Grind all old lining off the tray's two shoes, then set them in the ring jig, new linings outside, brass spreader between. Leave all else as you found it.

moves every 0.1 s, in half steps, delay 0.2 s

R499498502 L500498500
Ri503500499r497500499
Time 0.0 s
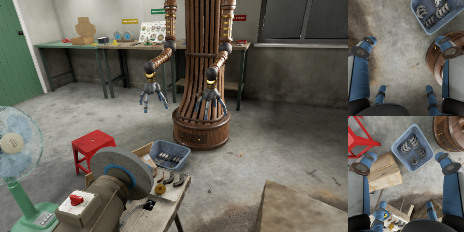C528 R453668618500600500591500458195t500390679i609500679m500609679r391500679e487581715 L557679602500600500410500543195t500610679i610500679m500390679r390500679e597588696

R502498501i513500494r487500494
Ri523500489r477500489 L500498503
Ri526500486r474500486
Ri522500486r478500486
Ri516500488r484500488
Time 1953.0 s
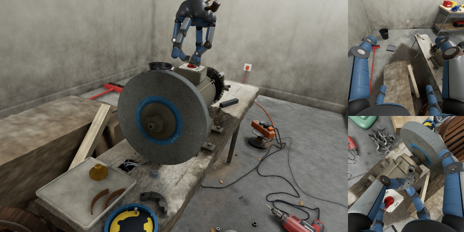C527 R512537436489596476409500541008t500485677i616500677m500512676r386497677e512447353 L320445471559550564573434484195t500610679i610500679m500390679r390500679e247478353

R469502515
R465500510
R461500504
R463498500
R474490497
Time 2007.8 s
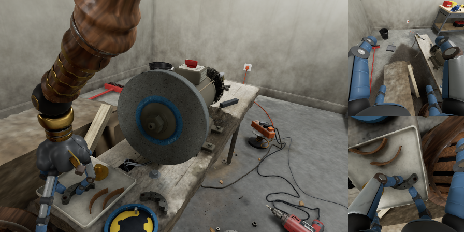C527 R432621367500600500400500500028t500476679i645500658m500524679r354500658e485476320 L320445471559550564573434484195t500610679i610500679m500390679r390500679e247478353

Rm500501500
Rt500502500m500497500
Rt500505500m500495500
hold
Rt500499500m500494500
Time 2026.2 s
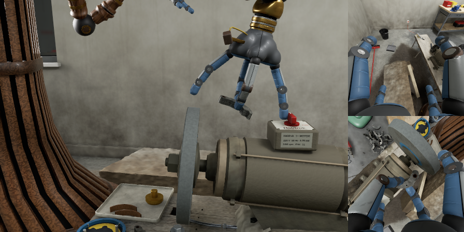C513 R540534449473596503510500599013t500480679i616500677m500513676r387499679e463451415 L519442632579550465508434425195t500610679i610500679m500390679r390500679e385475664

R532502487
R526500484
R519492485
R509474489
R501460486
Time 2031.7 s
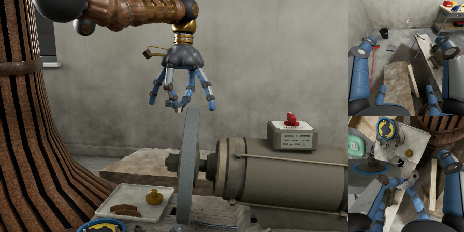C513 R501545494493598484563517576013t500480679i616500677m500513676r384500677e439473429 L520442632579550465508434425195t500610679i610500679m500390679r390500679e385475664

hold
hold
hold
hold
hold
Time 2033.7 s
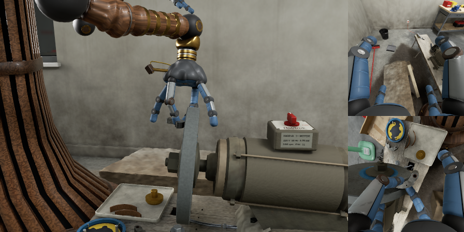C513 R502554482490596473563528572013t500480679i616500677m500513676r384500677e440471427 L520442632579550465508434425195t500610679i610500679m500390679r390500679e385475664

hold
hold
hold
hold
hold
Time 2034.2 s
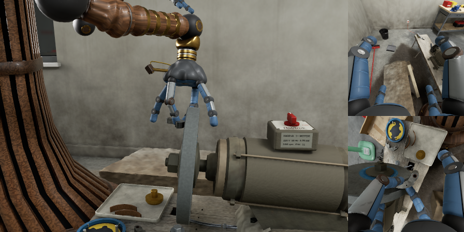C513 R502554482490596473563528572013t500480679i616500677m500513676r384500677e440471427 L520442632579550465508434425195t500610679i610500679m500390679r390500679e385475664

hold
hold
hold
hold
hold
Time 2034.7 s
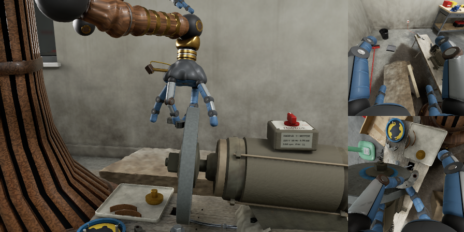C513 R502554482490596473563528572013t500480679i616500677m500513676r384500677e440471427 L520442632579550465508434425195t500610679i610500679m500390679r390500679e385475664

hold
hold
hold
R504502502
R510502502500500497500
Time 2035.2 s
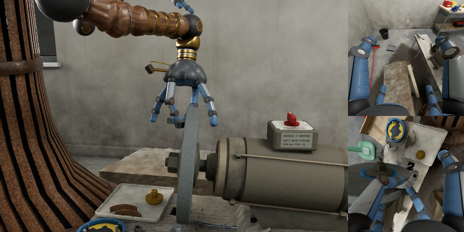C513 R502554482490596473563528572013t500480679i616500677m500513676r384500677e440471427 L520442632579550465508434425195t500610679i610500679m500390679r390500679e385475664

R511502500
R508502500
R508502500
R510502502
Re503494492
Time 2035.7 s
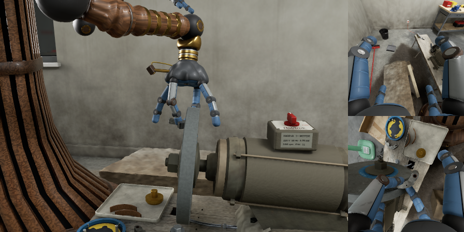C513 R504554481491596473564526573013t500480679i616500677m500513676r384500677e441471428 L520442632579550465508434425195t500610679i610500679m500390679r390500679e385475664

Rm503485491
hold
hold
hold
hold
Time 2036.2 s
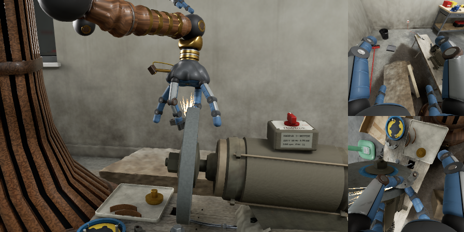C513 R505554481491596473564527572012t500478680i615500677m498510674r384500677e442471427 L519442632579550465508434425195t500610679i610500679m500390679r390500679e385475664

Rt500519489m504486491
hold
R506502503500498503500
R506502503501498504500
Rm504487492
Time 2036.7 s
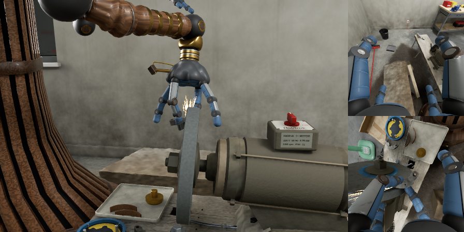C513 R505554481490596473564527572012t500478680i615500677m498510674r384500677e442471428 L519442632579550465508434425195t500610679i610500679m500390679r390500679e385475664

hold
hold
hold
hold
hold
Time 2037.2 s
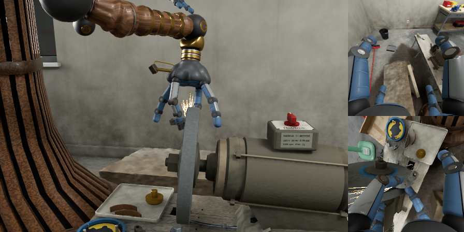C513 R505554481489596473563528572012t500478680i615500677m498510674r384500677e443471428 L519442632579550465508434425195t500610679i610500679m500390679r390500679e385475664

R504502502500500500500t499520488m504488493
R504502502500500503500
R506502503
hold
R504502502500498500500
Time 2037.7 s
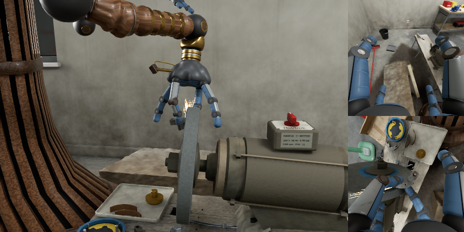C513 R505554481487595473563529572012t500478680i615500677m498510674r384500677e443471429 L519442632579550465508434425195t500610679i610500679m500390679r390500679e385475664

hold
hold
Rt499520488m505488493
hold
hold
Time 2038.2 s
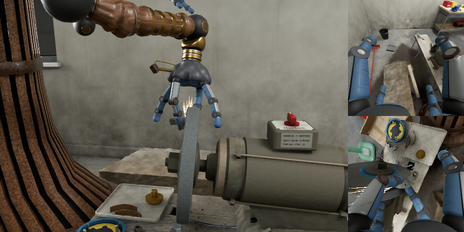C513 R505554481487595473563529572012t500478680i615500677m498510674r384500677e443471429 L519442632579550465508434425195t500610679i610500679m500390679r390500679e385475664

hold
R507500502500500503500
hold
Rt499521488m505489494
hold
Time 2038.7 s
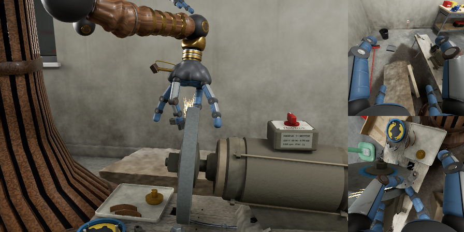C513 R505553481486595473563530572012t500478680i615500677m499511674r384500677e444471429 L519442632579550465508434425195t500610679i610500679m500390679r390500679e385475664

hold
hold
hold
Rt499521487m506489494
R506504500501498501500
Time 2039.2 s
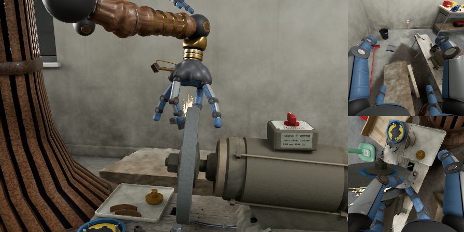C513 R505553481485595473563530572012t500478680i615500677m499511675r384500677e444471429 L519442632579550465508434425195t500610679i610500679m500390679r390500679e385475664

hold
R506502503500498503500
hold
R506502503
hold
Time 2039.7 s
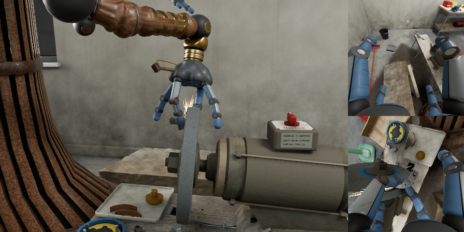C513 R505554481483595473562531572012t500479679i615500677m499511675r384500677e445472430 L519442632579550465508434425195t500610679i610500679m500390679r390500679e385475664

hold
hold
Rt499521487m506490494
hold
hold
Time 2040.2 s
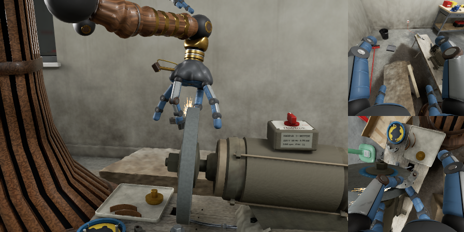C513 R505554481483595473562531572012t500479679i615500677m499511675r384500677e445472430 L519442632579550465508434425195t500610679i610500679m500390679r390500679e385475664

R497502503500498492500t499521487
R487502504499498487500t499521487
R483500502500498492500t499521487m505489494
R486498505t499518489m500486492
R492494515500500500500t499517490m496484491
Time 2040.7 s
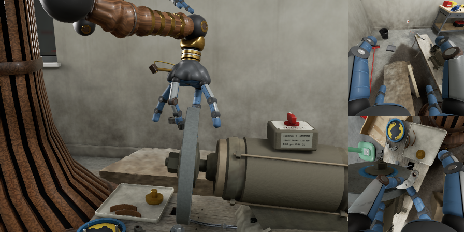C513 R503554482489596473563528572011t500482677i615500677m505514676r384500677e441471427 L520442632579550465508434425195t500610679i610500679m500390679r390500679e385475664

R496488525
hold
R501498507
R501500501
Rt499516490m495484491
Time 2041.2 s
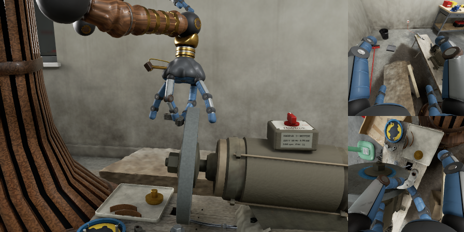C513 R501552485490596473563527573011t500482678i615500677m504514676r384500677e441472428 L520442632579550465508434425195t500610679i610500679m500390679r390500679e385475664

hold
hold
hold
hold
Rm500483490
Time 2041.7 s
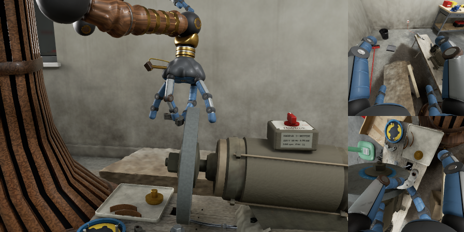C513 R501552485490596473563527573011t500483677i615500677m501513676r384500677e441472428 L520442632579550465508434425195t500610679i610500679m500390679r390500679e385475664

hold
hold
hold
R494468514
R484438523500496500500e498490483
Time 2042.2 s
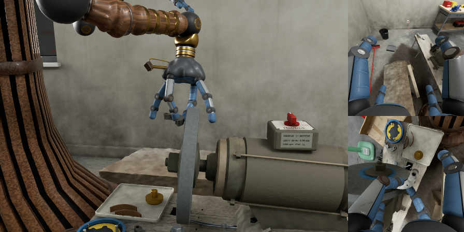C513 R501552485490596473563527573010t500483677i615500677m500513676r384500677e441472428 L519442632579550465508434425195t500610679i610500679m500390679r390500679e385475664

R471434519507476502500e495470456
R463446507514454503500e490450427
R460458499520440504500e485434410
R461470496521432502500e482422405
R461474493518430499500e477416407
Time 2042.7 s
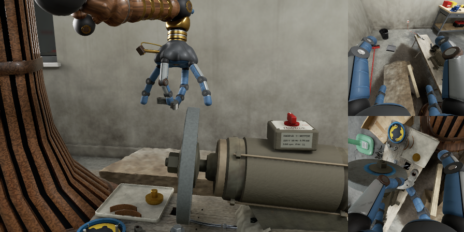C513 R495537488496598478544521587010t500483677i615500677m500513676r384500677e440463417 L519442632579550465508434425195t500610679i610500679m500390679r390500679e385475664

R461474490517430498500e446434424
R461474490517430495500e410454441
R463476493514434492500t500515491m499482489e397464454
R476484498509460495500e429474473
R493494501501486499500e469486488
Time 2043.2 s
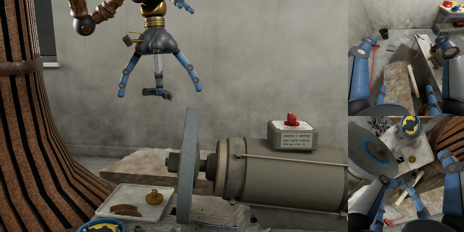C513 R484530485508600496481506598010t500483677i615500677m500513676r384500677e426449400 L520442632579550465508434425195t500610679i610500679m500390679r390500679e385475664

R503502503
hold
hold
hold
hold
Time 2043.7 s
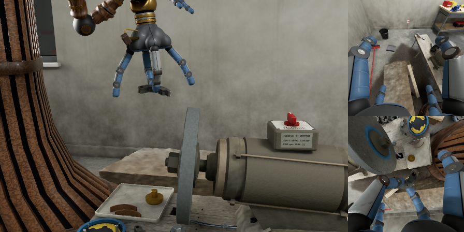C513 R483529485510599499469504595010t500483678i615500677m500513676r384500677e423449399 L520442632579550465508434425195t500610679i610500679m500390679r390500679e385475664

hold
hold
hold
hold
hold
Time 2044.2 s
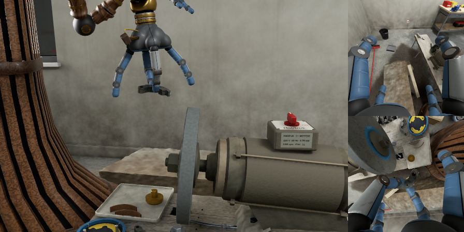C513 R482529485510600499470504595010t500483678i615500677m500513676r384500677e423449399 L520442632579550465508434425195t500610679i610500679m500390679r390500679e385475664

hold
hold
Rm500481488
hold
hold
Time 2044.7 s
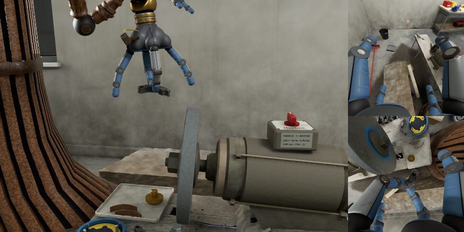C513 R482529485510600499470504595010t500483678i615500677m500513676r384500677e423449399 L519442632579550465508434425195t500610679i610500679m500390679r390500679e385475664

hold
hold
hold
hold
hold
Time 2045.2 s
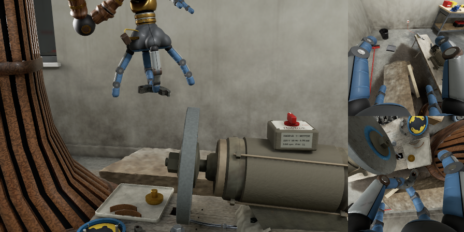C513 R482529485510600499470504595010t500483678i615500677m500513676r384500677e423449399 L519442632579550465508434425195t500610679i610500679m500390679r390500679e385475664

hold
Rt500514492
hold
hold
hold
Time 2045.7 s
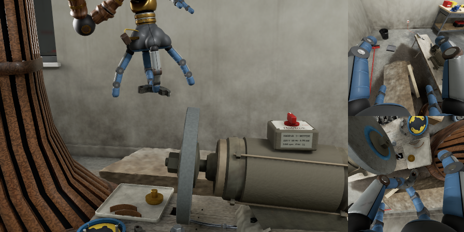C513 R482529485510600499470504595010t500483678i615500677m500513676r384500677e423449399 L519442632579550465508434425195t500610679i610500679m500390679r390500679e385475664

hold
hold
hold
hold
hold
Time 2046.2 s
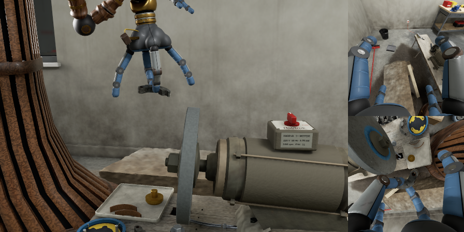C513 R482529485510600499470504595010t500482678i615500677m500512676r384500677e423449399 L519442632579550465508434425195t500610679i610500679m500390679r390500679e385475664

hold
hold
hold
Rm501481488
hold
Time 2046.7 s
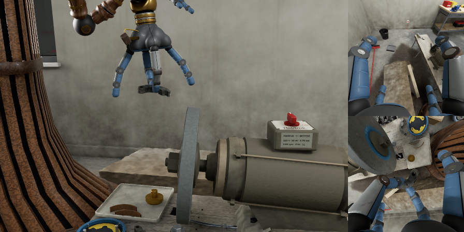C513 R482529485510600499470504595010t500482678i615500677m500512676r384500677e423449399 L520442632579550465508434425195t500610679i610500679m500390679r390500679e385475664

hold
hold
hold
hold
hold
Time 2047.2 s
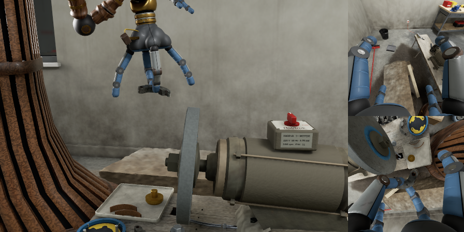C513 R482529485510600499470504595010t500482678i615500677m500512676r384500677e423449399 L520442632579550465508434425195t500610679i610500679m500390679r390500679e385475664

hold
Rm500480487
hold
hold
hold
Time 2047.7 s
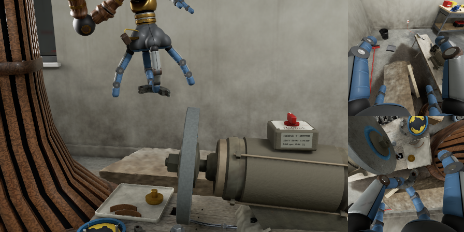C513 R482529485510600499470504595010t500482678i615500677m500512676r384500677e423449399 L520442632579550465508434425195t500610679i610500679m500390679r390500679e385475664

hold
R540494493495530510500
R577488483491558519500
R594484478489568524500e546566567
R597486473488566522500e560546559
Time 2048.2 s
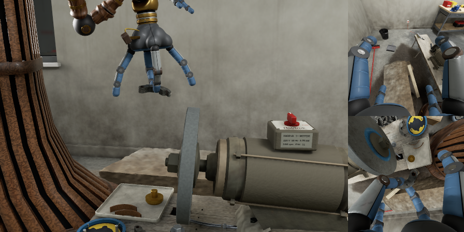C513 R487528484505600496484505599010t500482678i615500677m499512676r384500677e427456406 L519442632579550465508434425195t500610679i610500679m500390679r390500679e385475664

R597494454492544518500e573498517
R596500438498520515500e566468485
R593504427504502510500e548462478
R589508423510492507500e536464477
R587510420512488508500
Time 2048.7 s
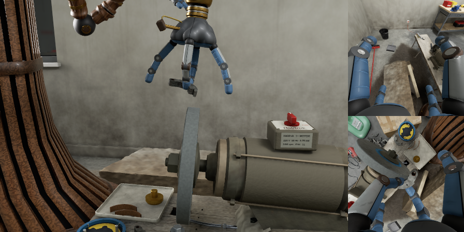C513 R512525471483598493522511597010t500482678i615500677m499512676r384500677e446457412 L520442632579550465508434425195t500610679i610500679m500390679r390500679e385475664

R585508421512488508500
R579512429511490506500e537478499
R567520440508492506500e532488508
R539534466504494502500
R516538491
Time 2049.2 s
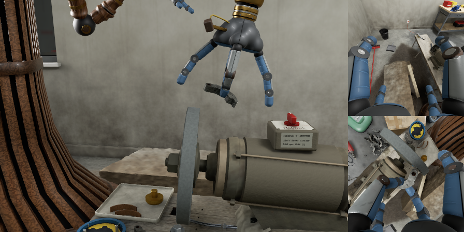C513 R534528451474597502512501599010t500482678i615500677m499512676r384500677e459450411 L520442632579550465508434425195t500610679i610500679m500390679r390500679e385475664

R512528508
R524510514
R529502511t500514492m502480486
R532500505
R534502496
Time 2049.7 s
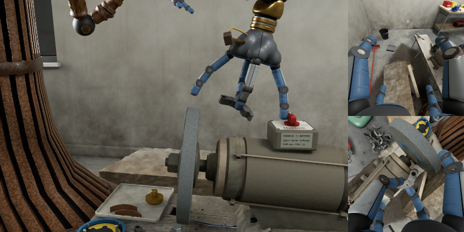C513 R540534449474596503510500600010t500482678i615500677m499512676r389499679e464450414 L519442632579550465508434425195t500610679i610500679m500390679r390500679e385475664

R534502490
R529500484
R518492484
R508474488
R500460489
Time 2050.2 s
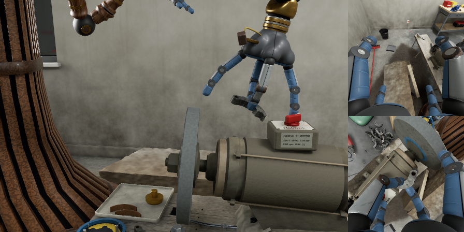C513 R548534447474596503509500600010t500482678i615500677m500512675r389502679e469447415 L520442632579550465508434425195t500610679i610500679m500390679r390500679e385475664

R491472467
R486492447
R489502459
hold
hold
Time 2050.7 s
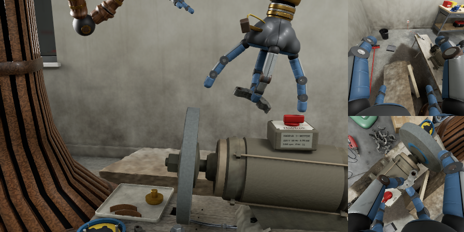C513 R546528437475597503510500600010t500482678i615500677m500512675r385500677e465444410 L519442632579550465508434425195t500610679i610500679m500390679r390500679e385475664

hold
hold
hold
R501502501
hold
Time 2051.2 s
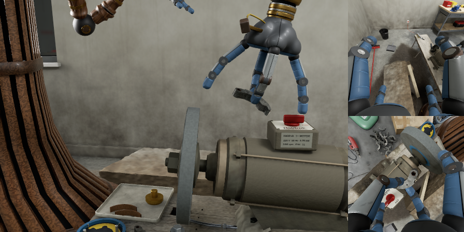C513 R546528437474597503510500600010t500482678i615500677m500512675r385500677e465444410 L519442632579550465508434425195t500610679i610500679m500390679r390500679e385475664

hold
hold
hold
hold
R501518501
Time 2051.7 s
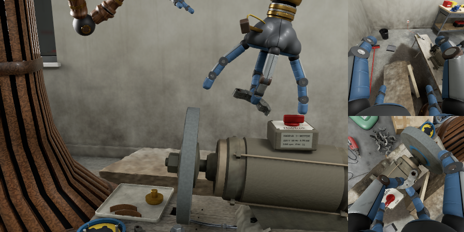C513 R546529437474597503510500600010t500482678i615500677m500512675r385500677e465444410 L520442632579550465508434425195t500610679i610500679m500390679r390500679e385475664

R503532503
R507530510
R511520515
R512510522
R513502526
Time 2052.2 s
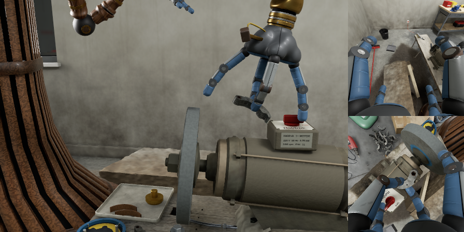C513 R547534438474597503510500600010t500482678i615500677m500512675r385499677e467446413 L520442632579550465508434425195t500610679i610500679m500390679r390500679e385475664

R509500530
R504500534
R499500537
R493500537
R490496531
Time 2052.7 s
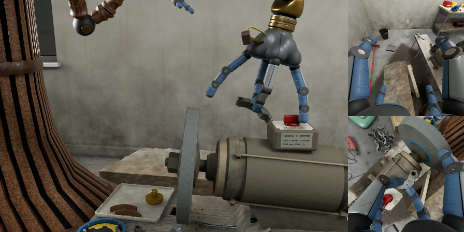C513 R548534443474597502513501599010t500482678i615500677m500512675r386488677e469446415 L520442632579550465508434425195t500610679i610500679m500390679r390500679e385475664

R489490521
R495470510e493498493
R503454500501496501500
R506466497
hold
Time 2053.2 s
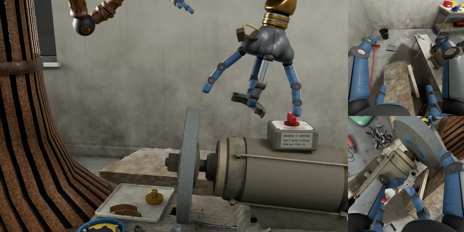C513 R547530448475597503510500600010t500482678i615500677m500512675r384500677e468446414 L519442632579550465508434425195t500610679i610500679m500390679r390500679e384475664

hold
hold
hold
hold
R462498533494506497500
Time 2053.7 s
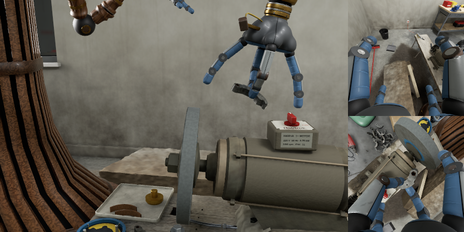C513 R547527447474597503509499600010t500482678i615500677m500512675r384500677e468446414 L520442632579550465508434425195t500610679i610500679m500390679r390500679e385475664

R420496564489510494500
R401494576489510491500
R401494576489510491500
R402496577488512492500
R405498577489512494500
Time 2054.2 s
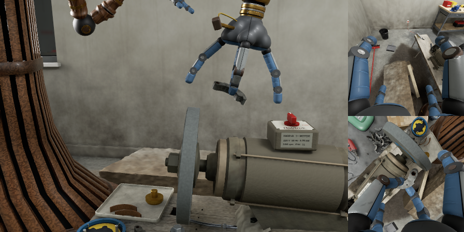C513 R531526459480598498516506599010t500482678i615500677m500512675r384500677e453454412 L519442632579550465508434425195t500610679i610500679m500390679r390500679e384475664

R407500576489512494500e459510491
R411508577486514494500e473506495
R431530575479520492500
R453556579473528492500
R472574575471534492500
